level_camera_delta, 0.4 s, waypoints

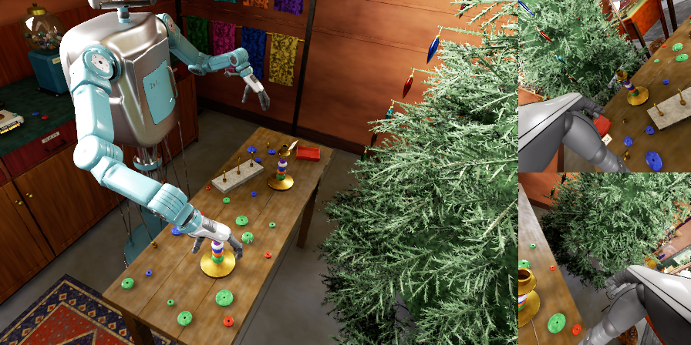R -72 737 538, 0 100 1, 100 0 -3, 96, tips 15 -12 123, 21 106 124, 4 106 125. L 21 733 1374, 0 100 0, -86 0 52, 96, tips 15 12 123, 21 -106 124, 4 -106 125. Base. Camera 1010, 4 64 77, 100 -6 0

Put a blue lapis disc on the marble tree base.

R501604500500500500500 L501608509500501500500 B500500500
